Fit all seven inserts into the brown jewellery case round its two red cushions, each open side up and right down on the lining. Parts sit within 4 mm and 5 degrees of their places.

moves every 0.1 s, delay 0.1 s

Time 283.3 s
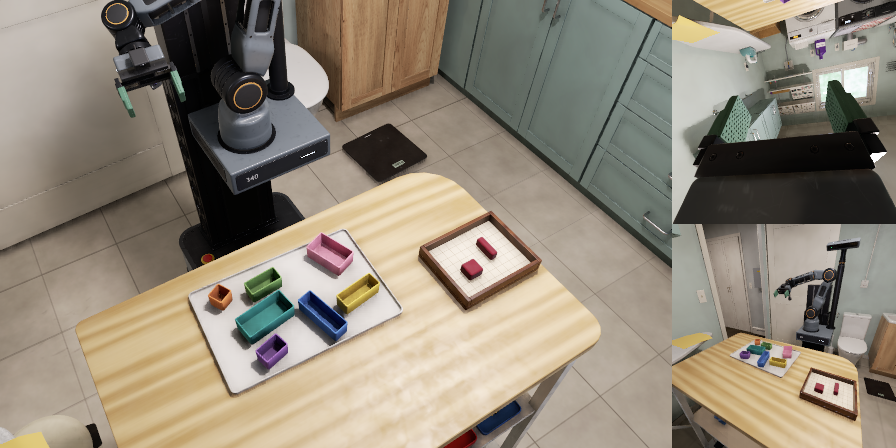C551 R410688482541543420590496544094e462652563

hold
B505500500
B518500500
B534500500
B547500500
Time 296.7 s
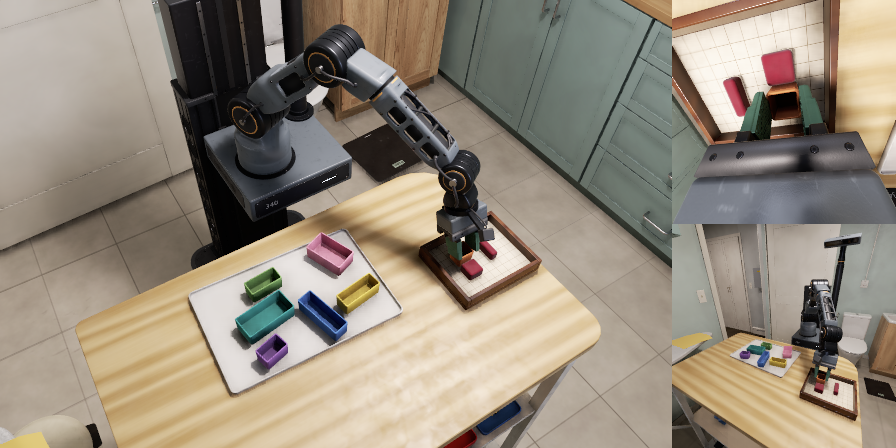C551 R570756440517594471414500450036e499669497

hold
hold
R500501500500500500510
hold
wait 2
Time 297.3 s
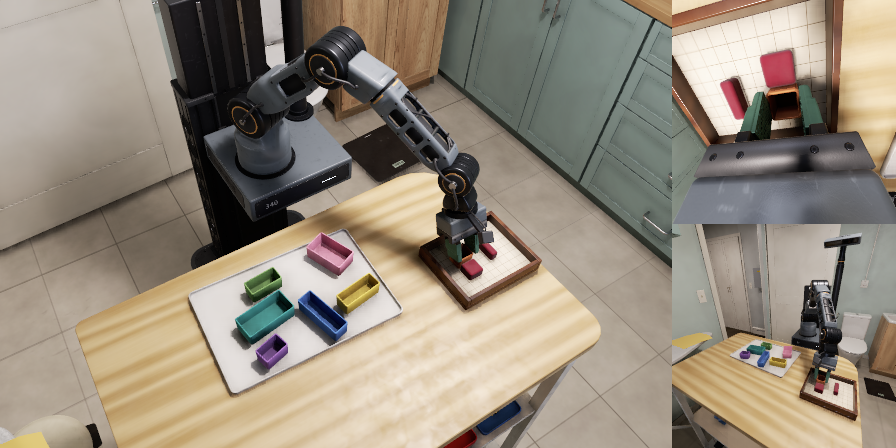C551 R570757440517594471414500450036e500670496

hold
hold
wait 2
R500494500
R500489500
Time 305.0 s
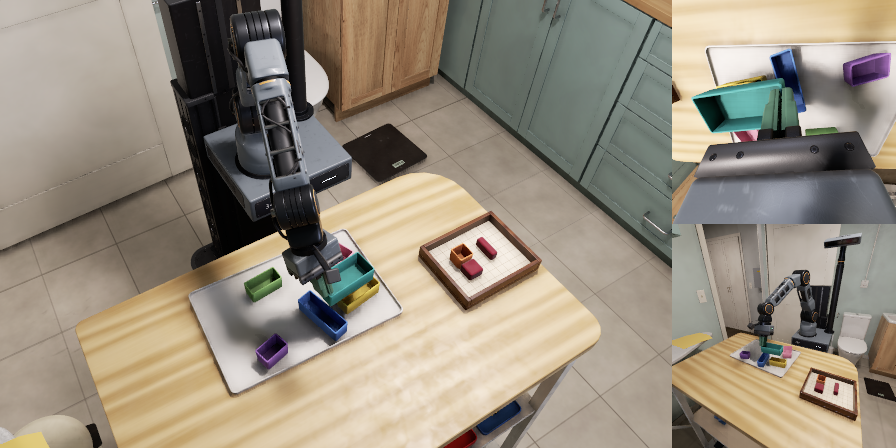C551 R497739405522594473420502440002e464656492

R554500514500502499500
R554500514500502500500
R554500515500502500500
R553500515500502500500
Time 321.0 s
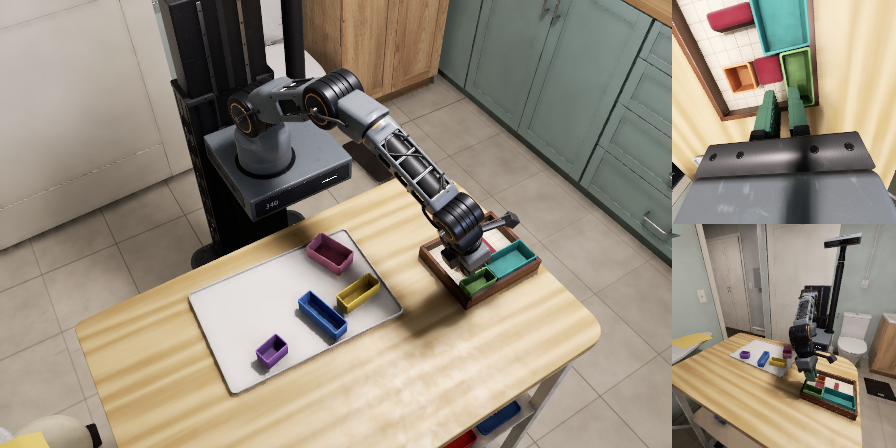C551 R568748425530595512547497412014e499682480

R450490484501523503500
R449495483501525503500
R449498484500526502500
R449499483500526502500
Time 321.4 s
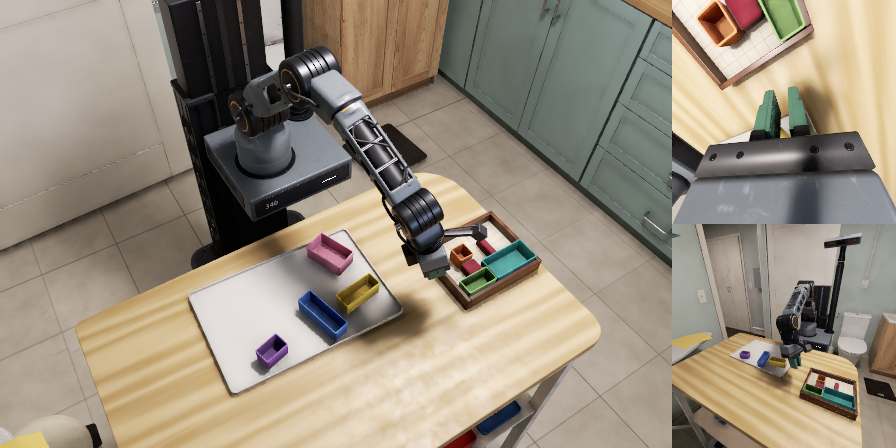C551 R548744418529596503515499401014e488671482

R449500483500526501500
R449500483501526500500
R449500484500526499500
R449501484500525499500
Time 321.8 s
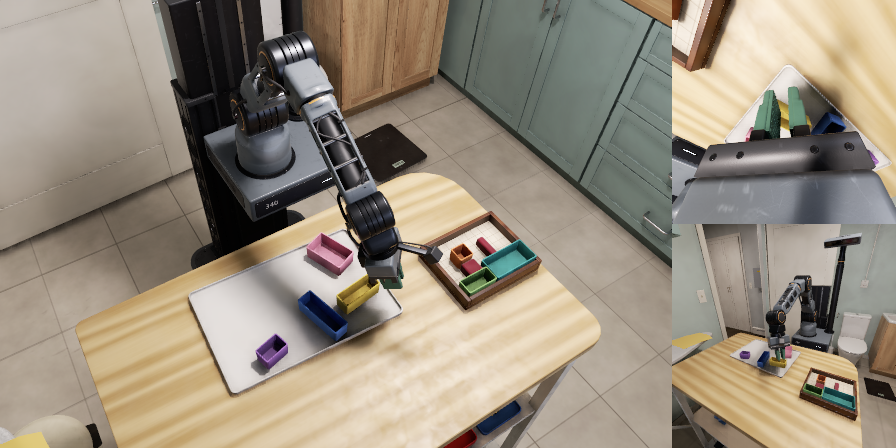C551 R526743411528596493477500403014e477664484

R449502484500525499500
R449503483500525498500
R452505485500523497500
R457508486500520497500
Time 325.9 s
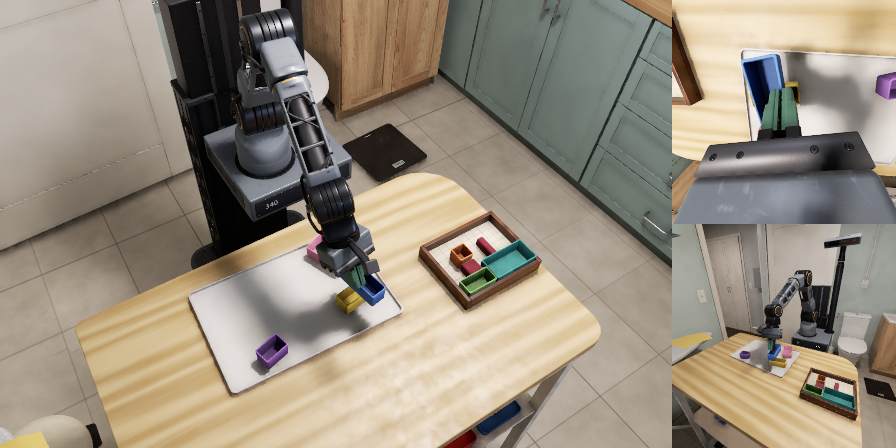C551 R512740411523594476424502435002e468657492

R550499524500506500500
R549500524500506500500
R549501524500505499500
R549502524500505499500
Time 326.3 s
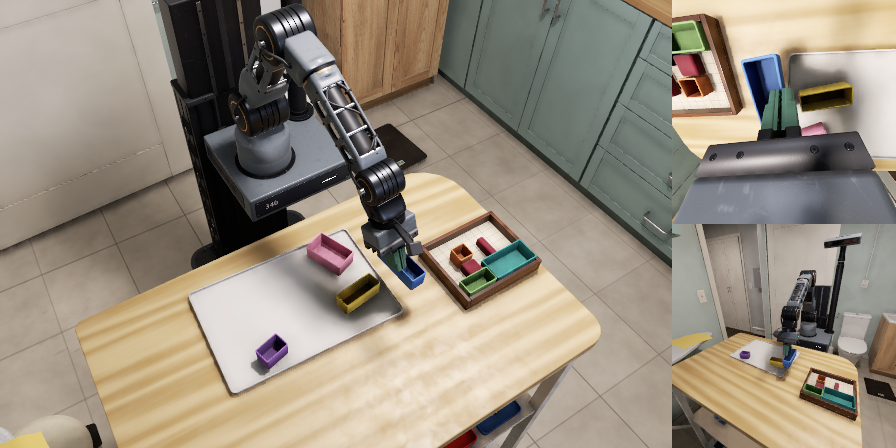C551 R533739421521594473418502442002e476657496

R547504523500505499500
R543506521500505500500
R535509517500504500500
R527510513
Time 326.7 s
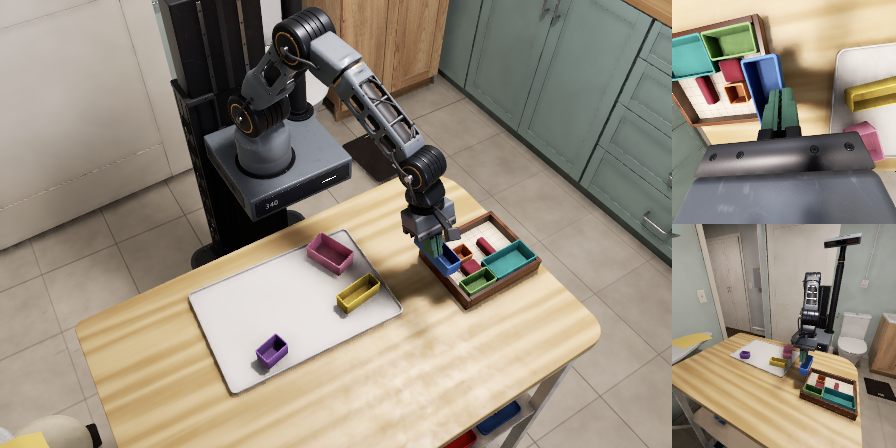C551 R552741430519594472414502448002e485660497

R516510508
R508509504
R503506501
hold
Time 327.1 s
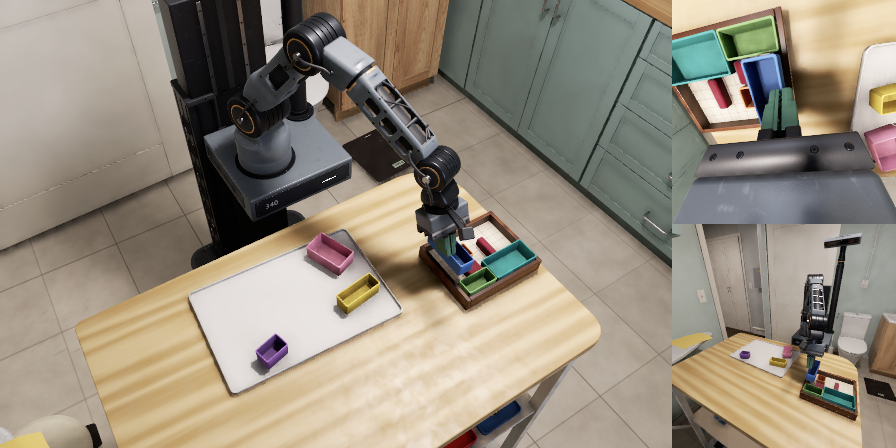C551 R558746433519594471414502449002e490663497

hold
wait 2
R500504500501500499500
R500509499502500499500
R500513499
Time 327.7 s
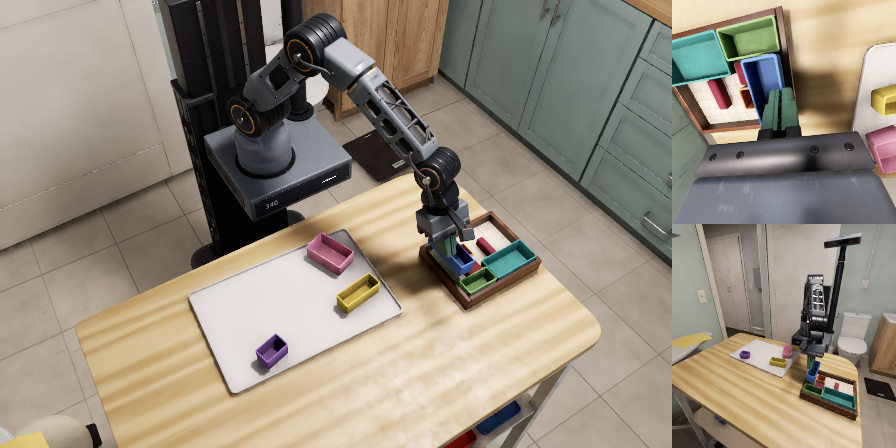C551 R559746433520594472414503449002e490663497

R500514500
R500516501
R500516500
R500515500
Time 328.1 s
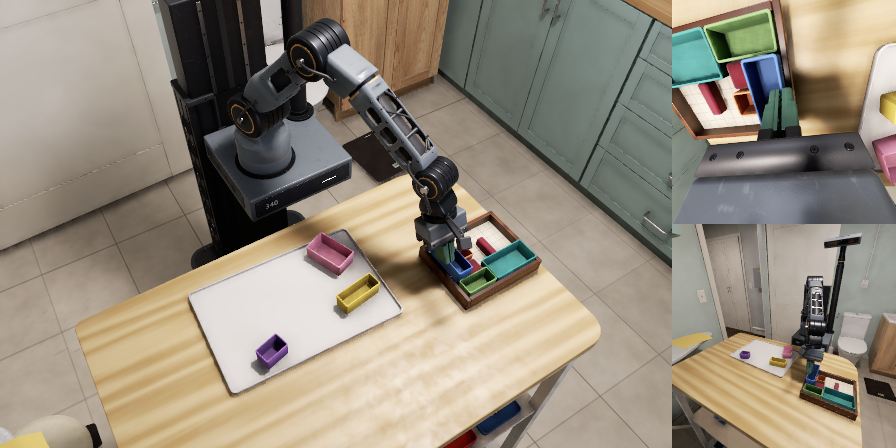C551 R559752433520594473414504449002e492665495

R500512500
R500506500
hold
hold
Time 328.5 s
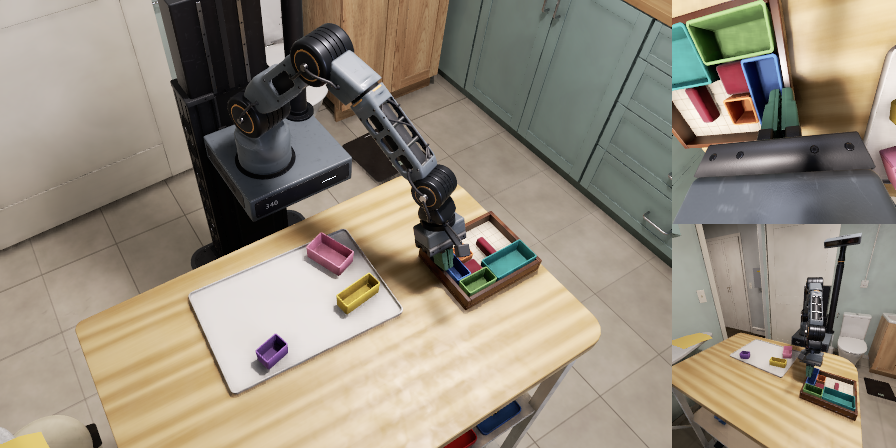C551 R559757433520594473414504449002e493666494

R500501500500500500512
hold
hold
hold
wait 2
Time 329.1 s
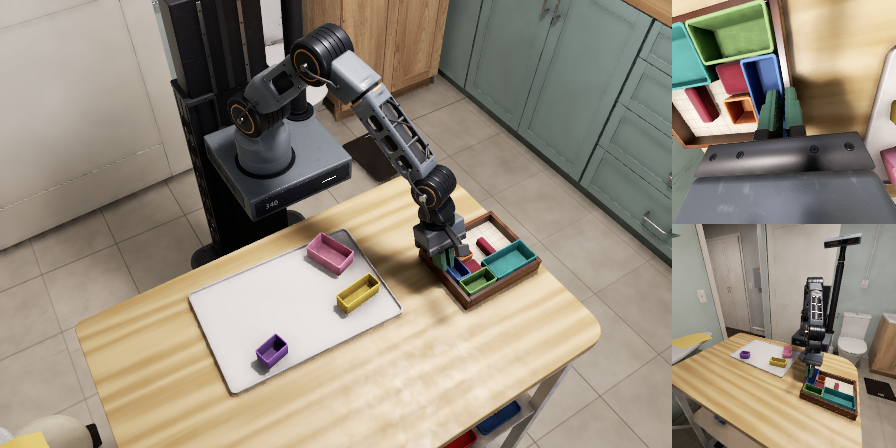C551 R559757433520594473414504449012e493666494

hold
hold
R499491500
R497483498
R489474493500502500500
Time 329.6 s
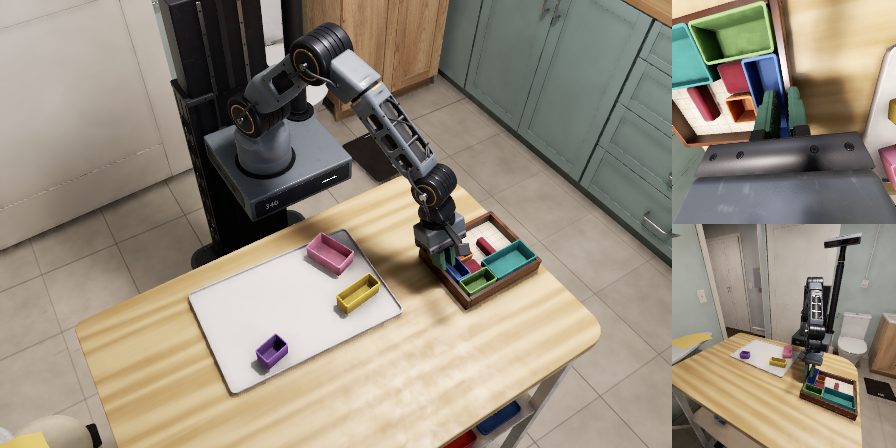C551 R558755433520594473414504449014e493666494

R479471487501505501500
R469475480502510501500
R462484476503515502500
R459492475504518502500
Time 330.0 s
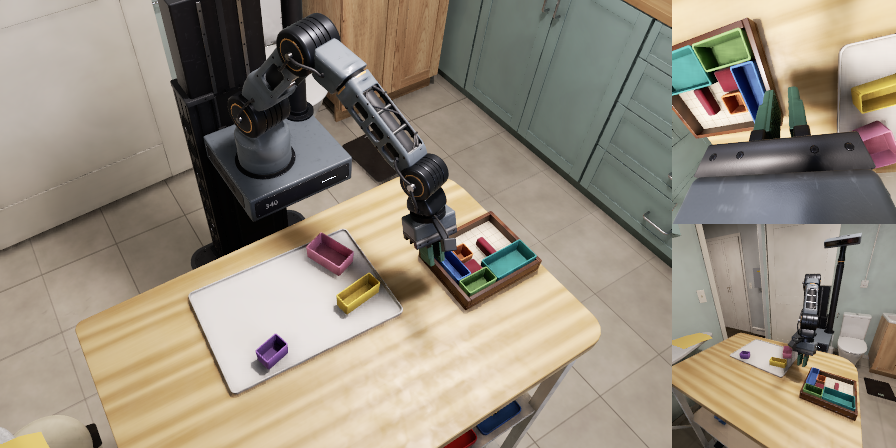C551 R549745427517595473409504458014e487662495

R459495475503520502500
R459498476502520502500
R459500476502519502500
R459501475502519502500
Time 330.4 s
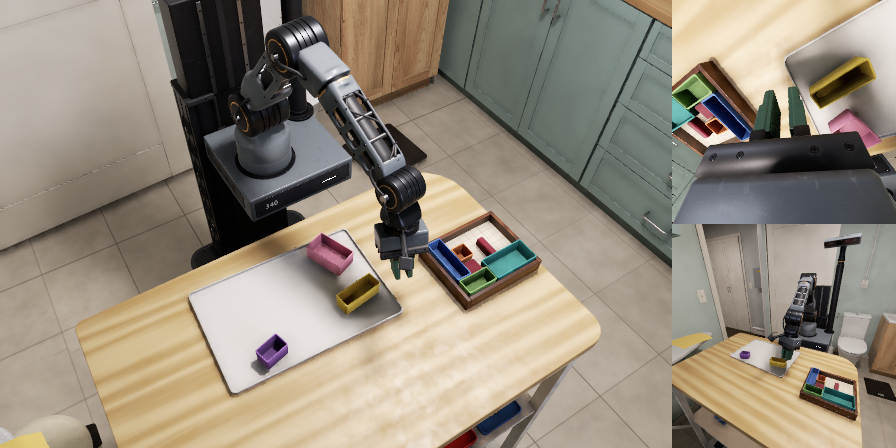C551 R531743416507596474401503485014e481661492

R459501475501520503500
R460500475500520503500
R460499476500519502500
R459500475499519502500
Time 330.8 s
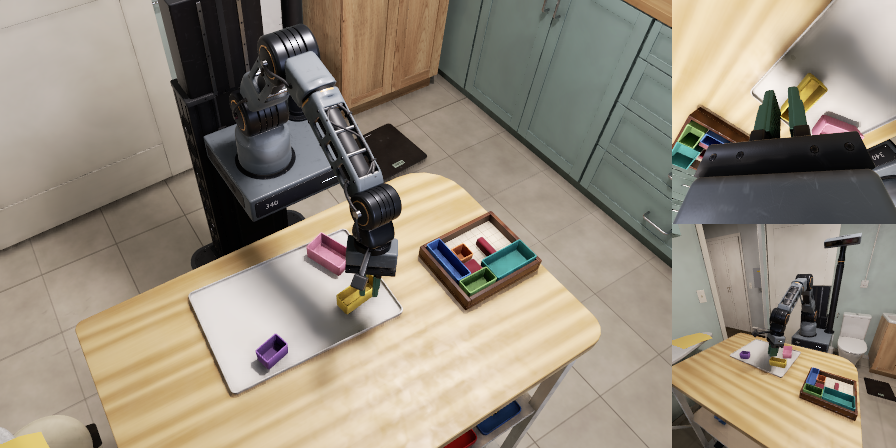C551 R514743406496597475401500514014e477662487

R459500475499519502500
R460500475498519503500
R460501476498519503500
R460502475497520503500
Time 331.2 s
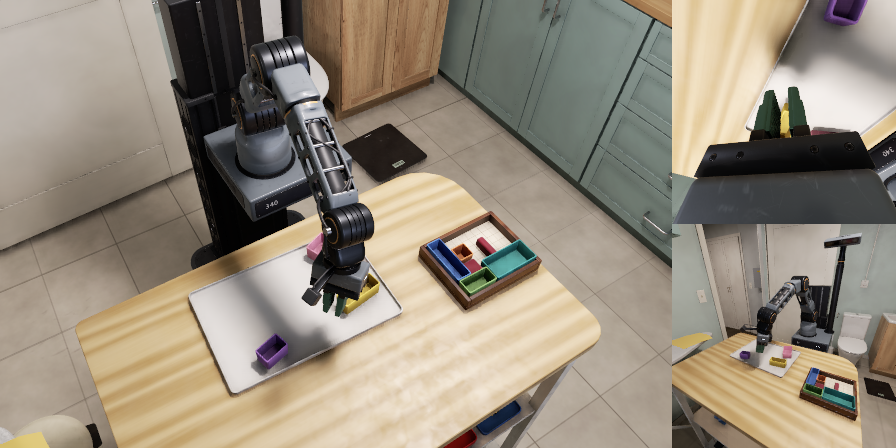C551 R497743395487596475409497540014e473664482

R459503475497519502500
R460505476496518502500
R462508477496516502500
R468511480497511502500
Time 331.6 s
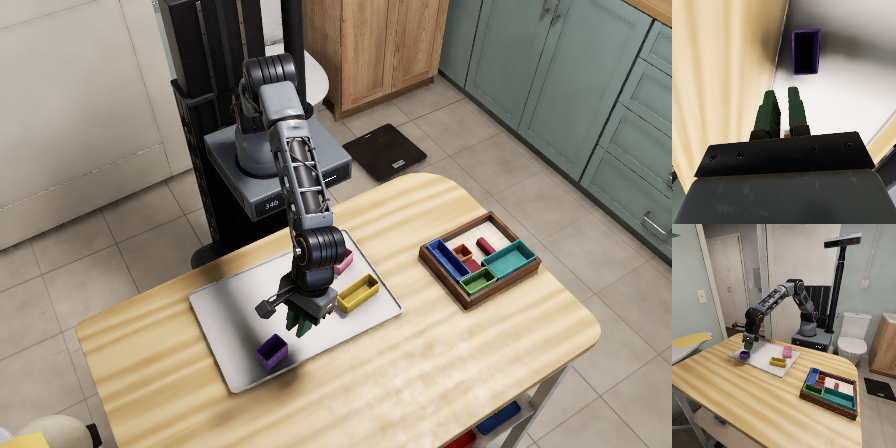C551 R480745385477594476423497564014e470669475

R475513484499506501500
R485513491499503501500
R493511496
R498507499
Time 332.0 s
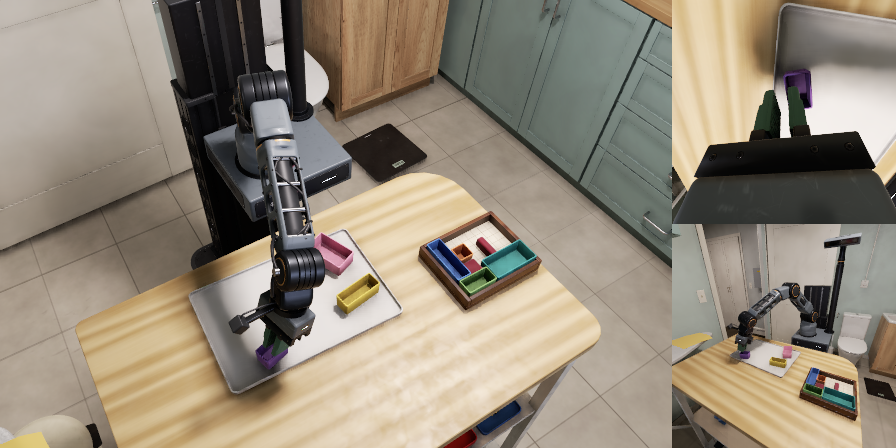C551 R471750380474594477429498570014e467674469

hold
R500500500
hold
hold
hold
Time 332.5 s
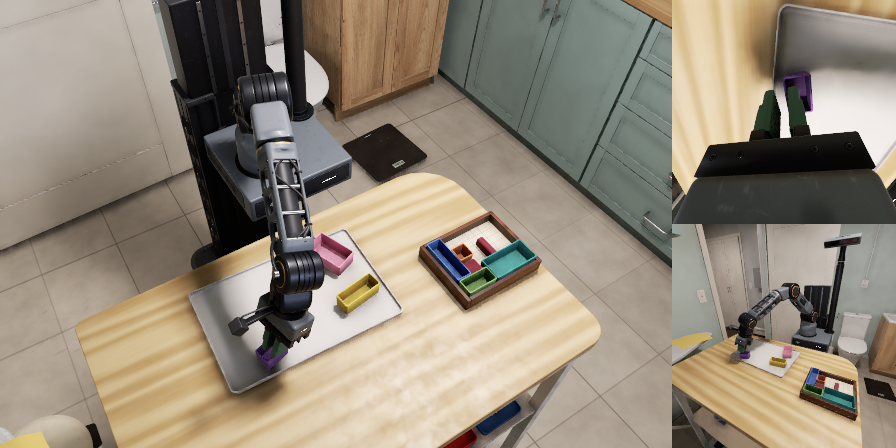C551 R470751380474593476429498570014e467674469

R500505500
R500510501
R500515501
R500515501
R500513500
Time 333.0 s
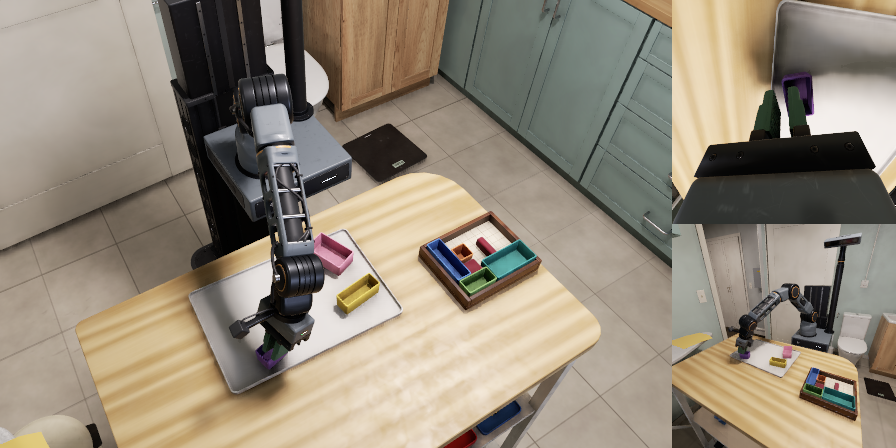C551 R470755380474593476429498570014e467675468

R499509500
R499504500
R500501500
hold
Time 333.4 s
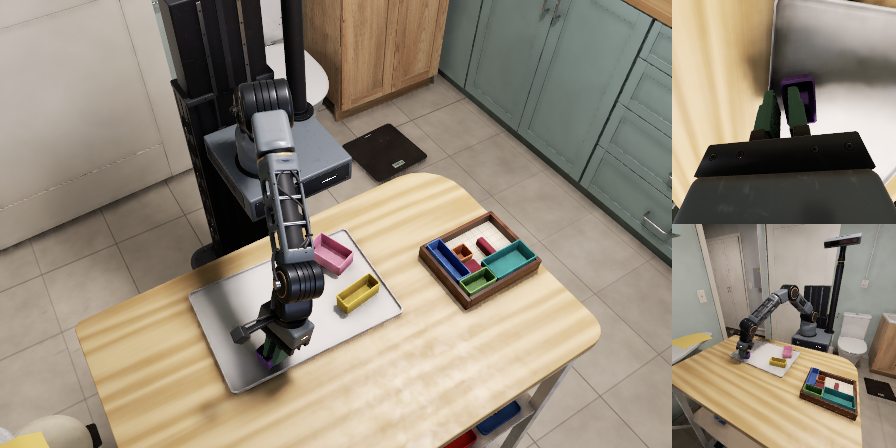C551 R470759380474593476429498570014e467677467

hold
R500500500500500500486
hold
hold
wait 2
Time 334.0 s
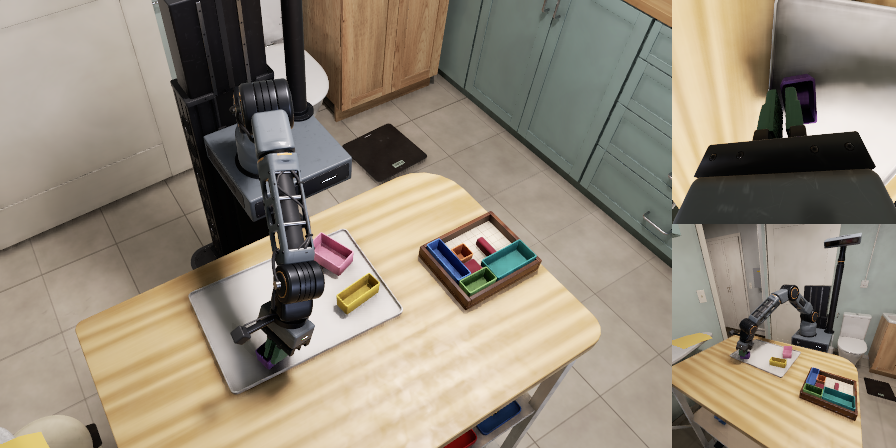C551 R470759380474593476429498570004e467677467

hold
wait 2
R500492500
R501482501
R504469503
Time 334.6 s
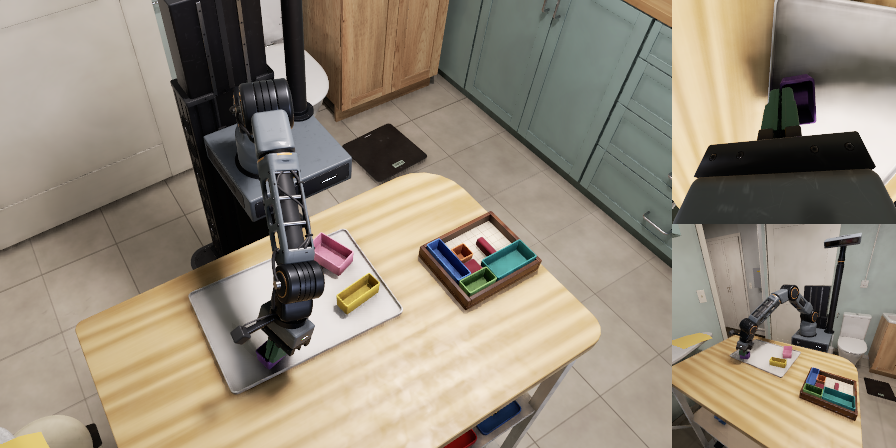C551 R470758380473593476429498570002e467676467

R511462506501499500500
R524462514501495499500
R537470522502491499500
R546482527503486499500
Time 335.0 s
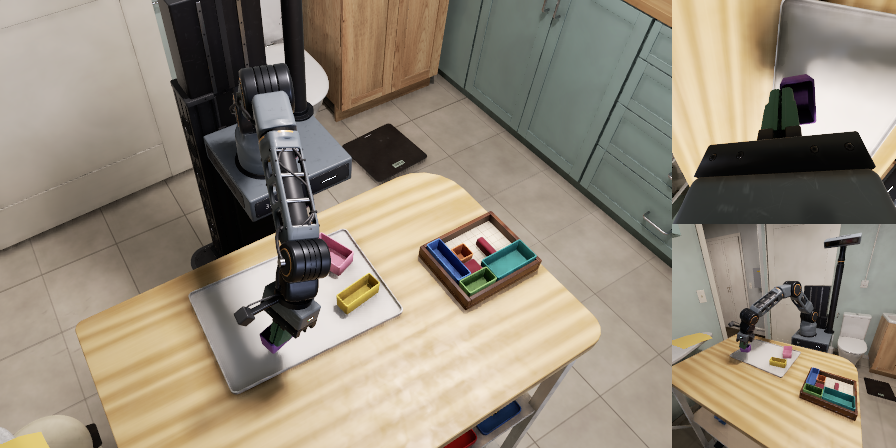C551 R475744383475594476427498568002e468670473

R550492528503483499500
R551498529503482499500
R551499529503481498500
R551501529502481498500
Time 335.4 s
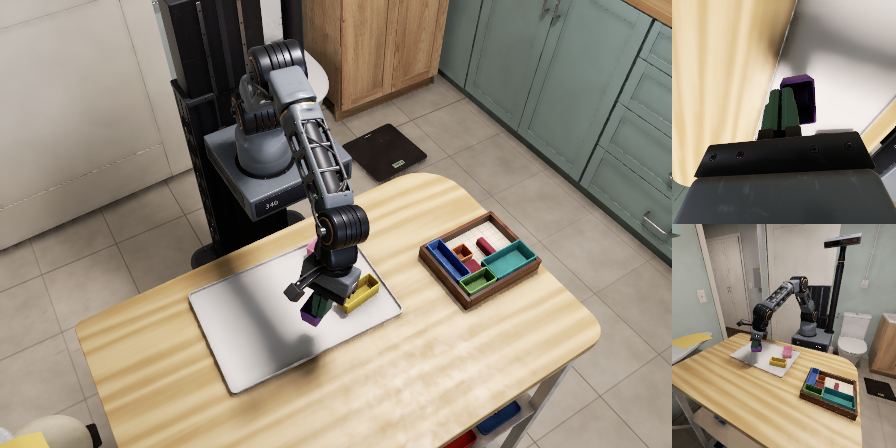C551 R495739394481595474413497550002e473665481

R551501529502481498500
R551500530501481499500
R551499529501481499500
R550500529500481498500
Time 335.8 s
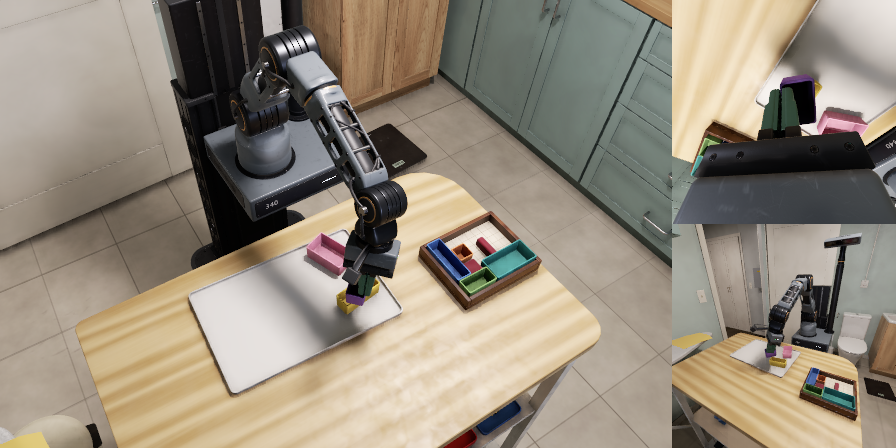C551 R517739406490596473403497524002e479662488

R550501529500481498500
R551500529500481499500
R552500529499481499500
R551500529498481499500
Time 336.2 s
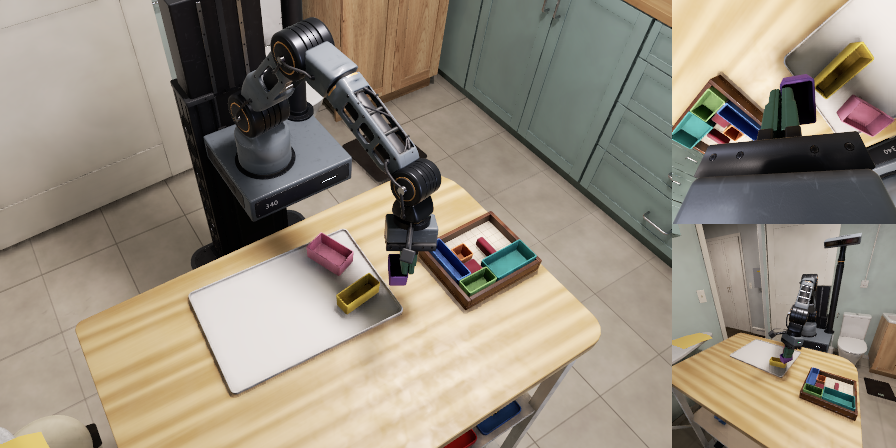C551 R538739419500596471400499497002e485662493

R550500529498481499500
R551500529498481499500
R551502528497481499500
R549503528497483499500
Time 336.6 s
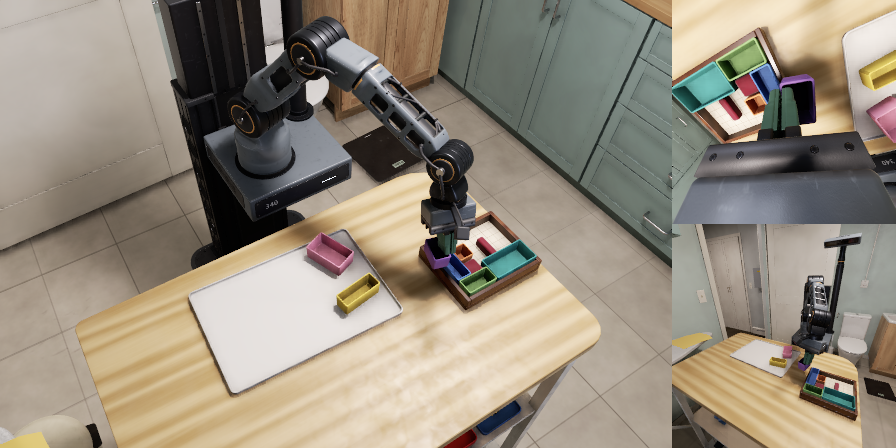C551 R560739431508595470405499470002e493665496

R545505526498486499500
R537508521498491500500
R528511516499495500500
R518511511
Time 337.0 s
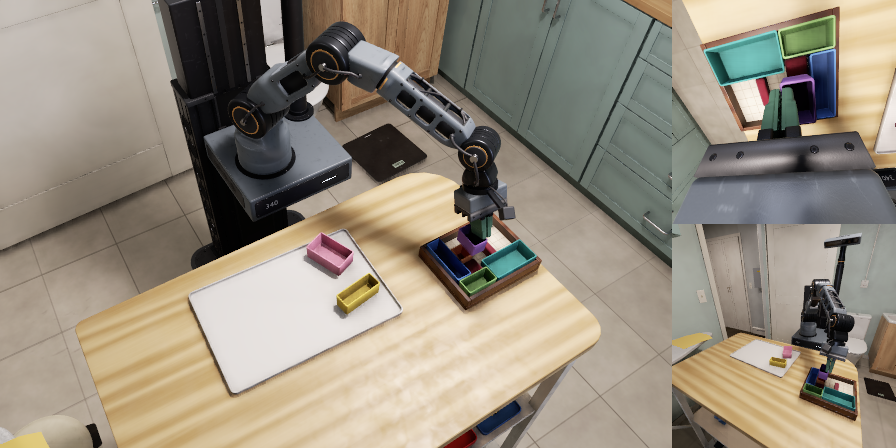C551 R579741442515594469413498451002e501670499

R509510505500499499500
R503506501
hold
hold
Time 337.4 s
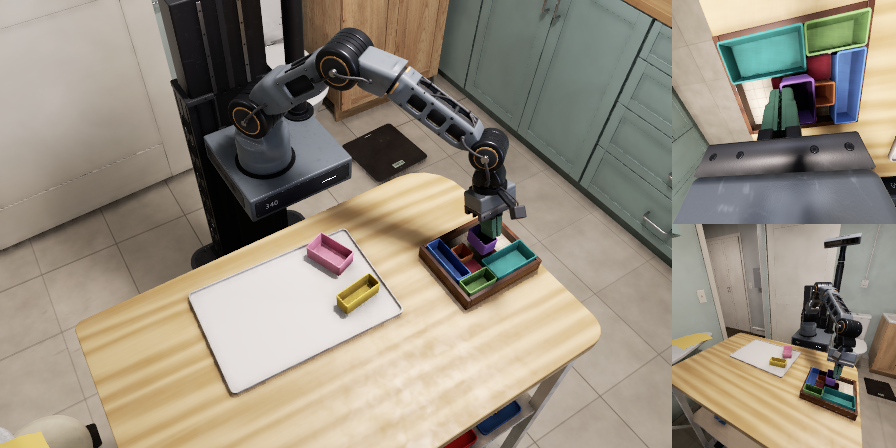C551 R584745445516594469414498449002e505673499

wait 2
R499504501
R499508502500501500500
R500510501
R500510500
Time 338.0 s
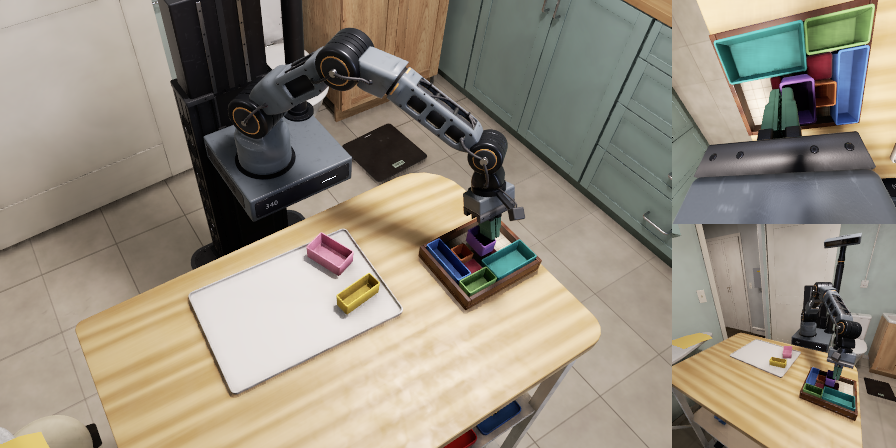C551 R584747445516594469414498450002e505673499

R500511500
R499513500
R500515500
R500514500
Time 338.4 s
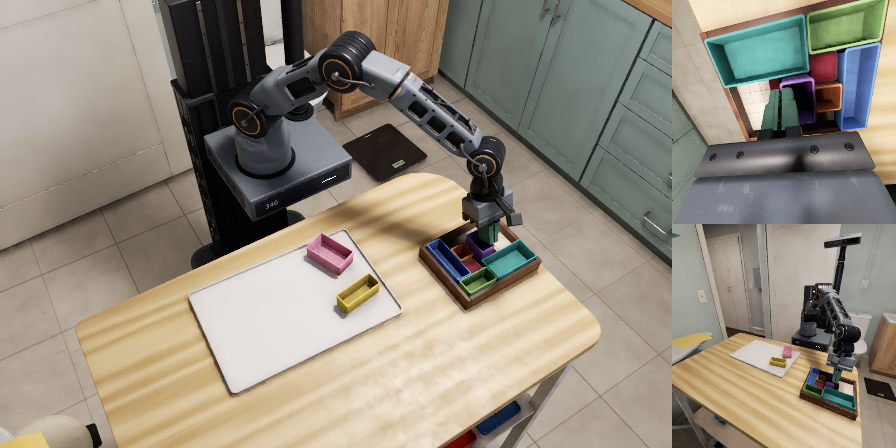C551 R584752445516594469413498450002e506674499

R500511500
R500508501
R499505500
R500502500
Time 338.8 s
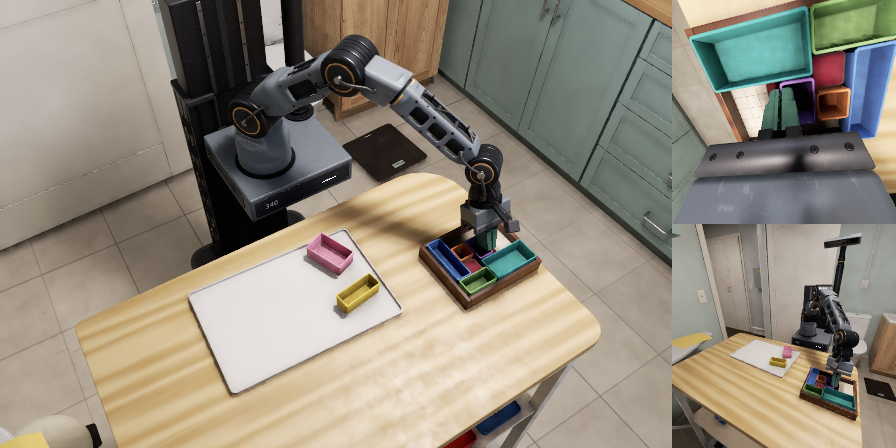C551 R584756445516594469413498450002e507676498

hold
hold
R500500500500500500512
hold
hold
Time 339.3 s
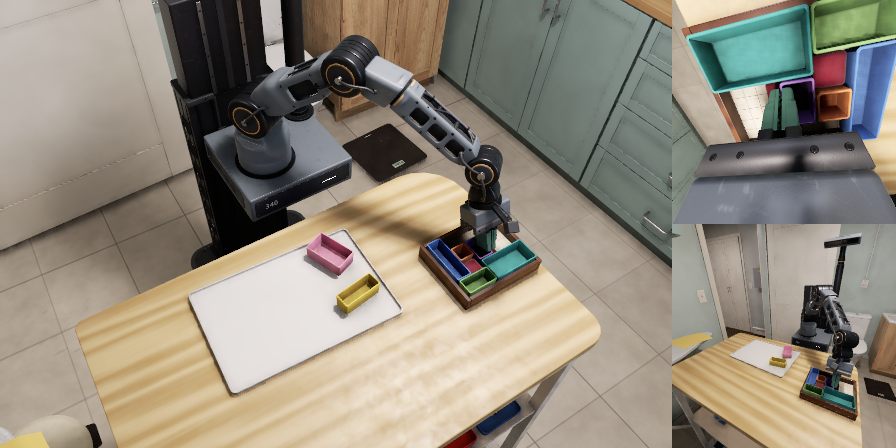C551 R584757445516594468413498450002e507676498

hold
hold
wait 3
R499493500
R498484499
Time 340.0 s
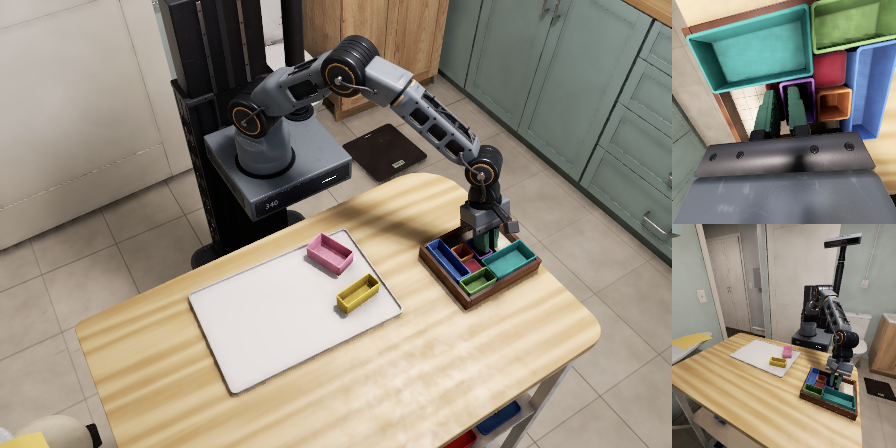C551 R584757445516594468413498450014e507676498

R489475495501503500500
R478472489502508500500
R465476484504517500500
R458483481505525501500
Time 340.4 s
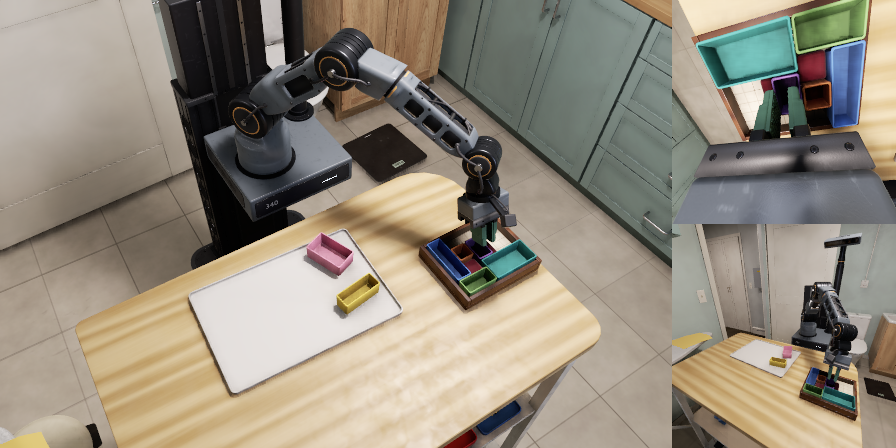C551 R579748443514594469411499454014e503671499

R454491479505529501500
R453496478504531501500
R452499478503531501500
R452500478502531502500
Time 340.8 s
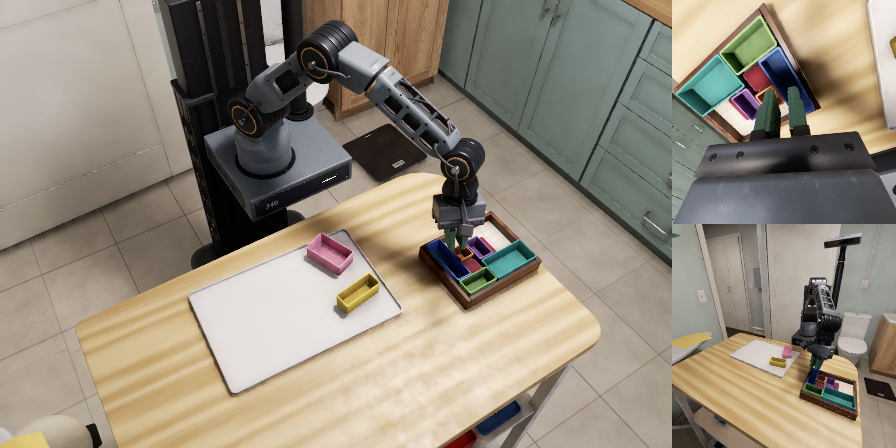C551 R561743435503596472400500492014e495666496

R452500478501531502500
R452501478500531502500
R452502479499531503500
R453503479498531503500
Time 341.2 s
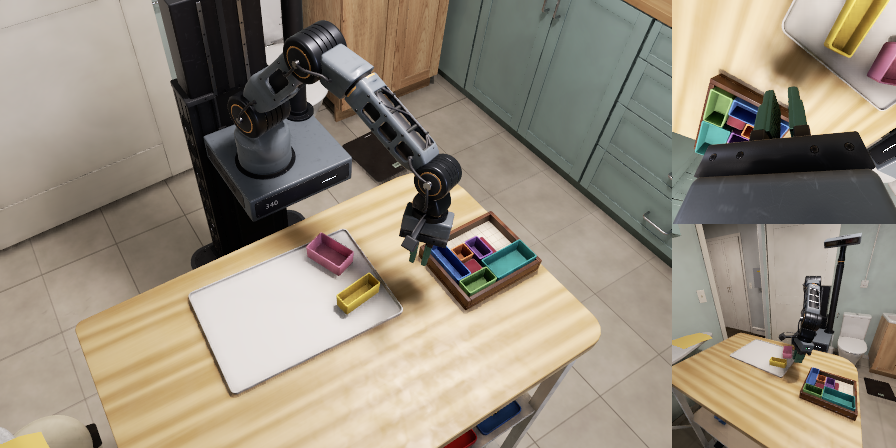C551 R540743425489596476407498536014e489664493

R455505480497529503500
R458507481497526503500
R465510484497518503500
R474513488498510502500
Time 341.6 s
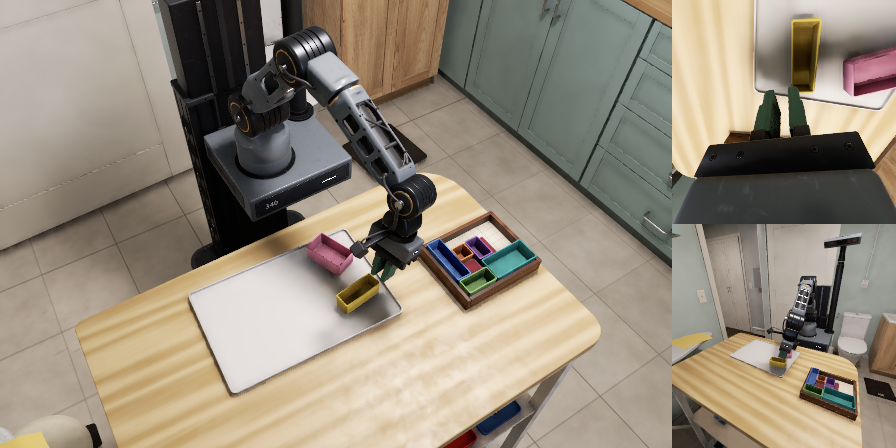C551 R521745417476595480430497571014e485665488

R484513493499504501500
R493511497
R498506499
R500502500500500500500
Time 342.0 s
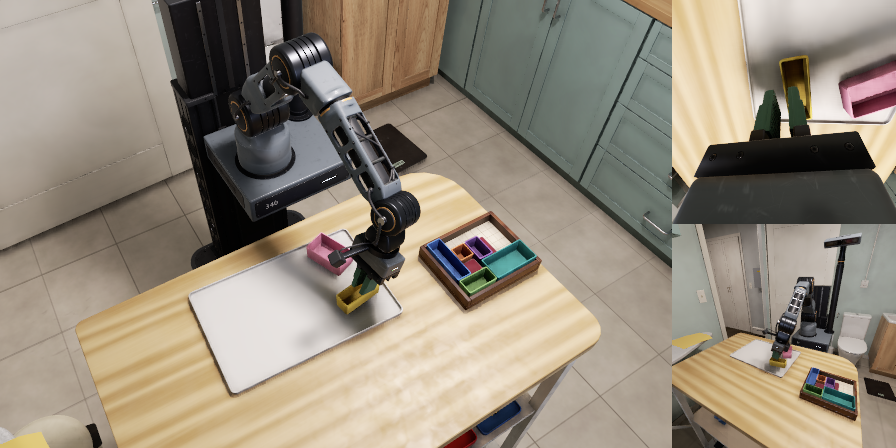C551 R513750413473594481437497578014e483666485

hold
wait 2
R500505500
R500511500
R500516500
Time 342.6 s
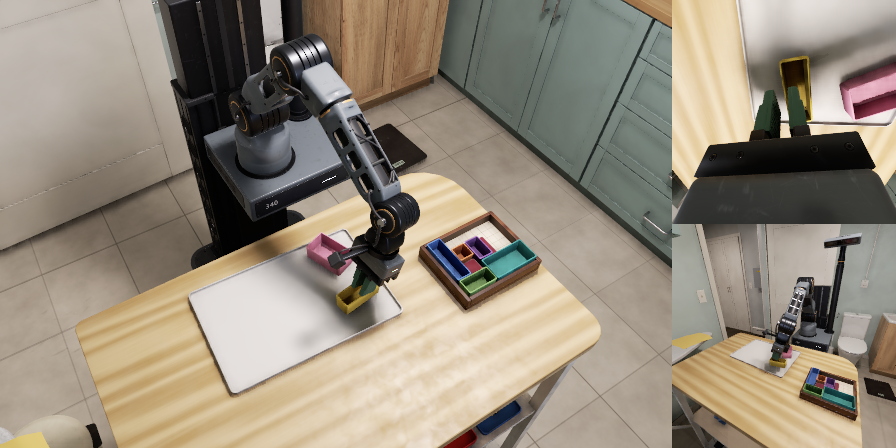C551 R514752413473594481437498578014e483666485

R500516500
R500513500
R500509500
R500505500
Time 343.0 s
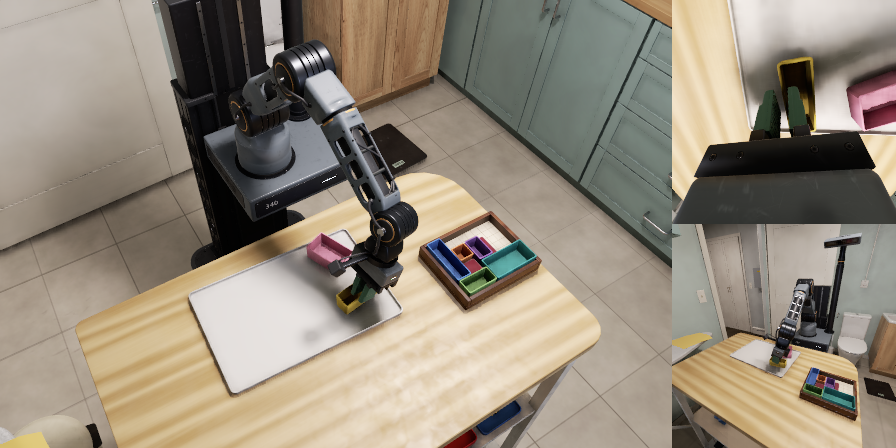C551 R513758413473594481437497578014e485668483

hold
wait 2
R500500500500501500486
hold
R500500500500500500500
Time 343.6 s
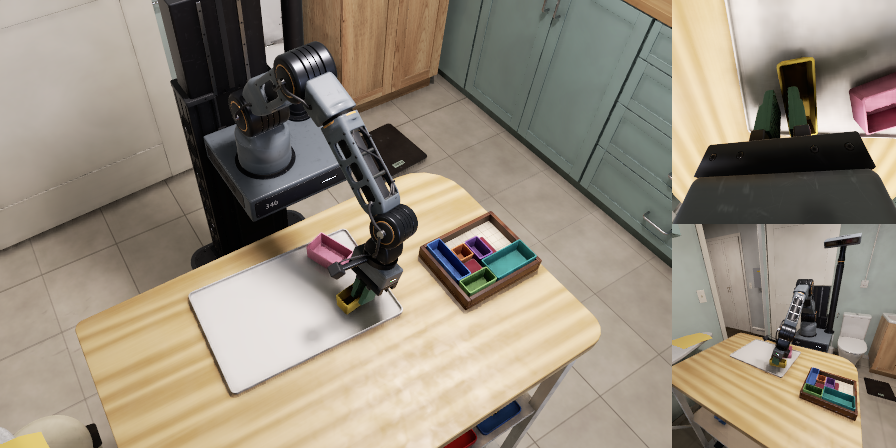C551 R513759413473594481438497578014e485669483

hold
hold
hold
hold
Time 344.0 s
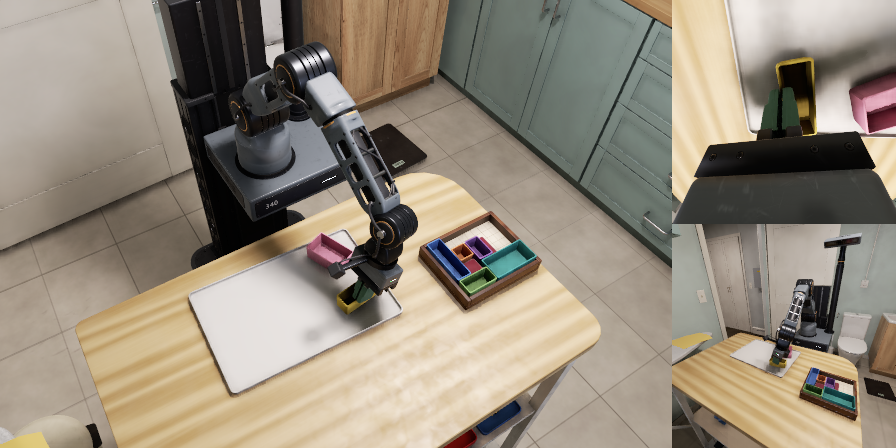C551 R514759413473594481438497578002e485669483

hold
R500492500
R501483501
R504470503500499500500
